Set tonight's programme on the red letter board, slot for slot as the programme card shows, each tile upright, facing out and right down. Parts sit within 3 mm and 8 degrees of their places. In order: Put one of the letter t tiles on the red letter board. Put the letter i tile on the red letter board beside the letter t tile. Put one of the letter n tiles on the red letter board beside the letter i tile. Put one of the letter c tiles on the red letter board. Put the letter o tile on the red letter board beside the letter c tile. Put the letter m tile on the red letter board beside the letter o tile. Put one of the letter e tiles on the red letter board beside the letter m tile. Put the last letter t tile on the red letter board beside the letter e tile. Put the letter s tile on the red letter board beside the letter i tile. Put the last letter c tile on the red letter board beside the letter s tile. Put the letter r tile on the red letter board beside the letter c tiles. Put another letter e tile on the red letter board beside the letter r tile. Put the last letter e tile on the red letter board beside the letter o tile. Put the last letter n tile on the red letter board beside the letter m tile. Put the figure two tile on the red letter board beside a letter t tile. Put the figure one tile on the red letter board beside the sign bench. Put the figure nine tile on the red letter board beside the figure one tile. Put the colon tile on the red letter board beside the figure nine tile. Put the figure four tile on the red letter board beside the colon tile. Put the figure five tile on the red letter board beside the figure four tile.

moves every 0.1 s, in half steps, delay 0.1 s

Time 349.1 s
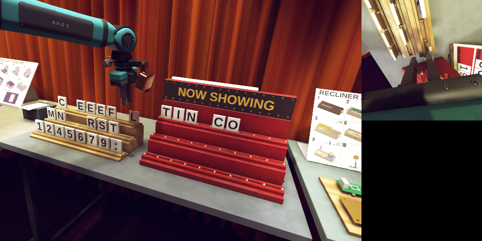C519 R450549446506599515532484593020

R368514533489500506500
R368514533489500506500
R365514532489498506500
R365516532491498505500
R366514534491500505500
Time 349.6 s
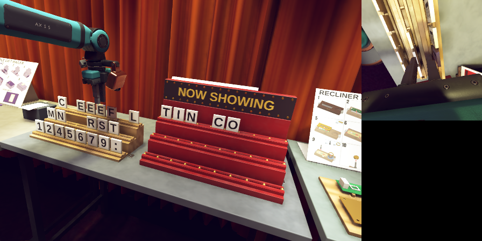C519 R421553453503600506533493594020

R366514533493500504500
R368514533493500505500
R368516533
R368516533497500503500
R366520534497500503500
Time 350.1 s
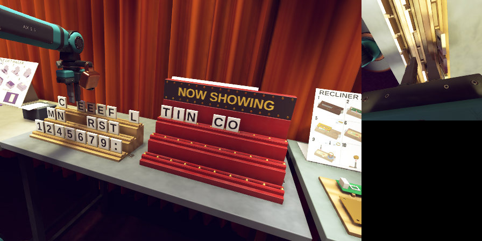C519 R393557460502600501533498594020

R371526532
R380534531
R405544525
R436556516
R468558507
